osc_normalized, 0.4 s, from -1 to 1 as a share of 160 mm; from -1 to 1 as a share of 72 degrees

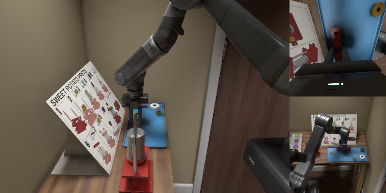R 516 -392 31, 0 0 -100, -100 9 0, 25. Base. Camera 511 359 498, -4 -90 -43, -100 5 0

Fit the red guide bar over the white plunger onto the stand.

[-0.001, 0.010, 0.555, 0.000, 0.000, 0.000, 0.65, 0.000, 0.000, 0.000]
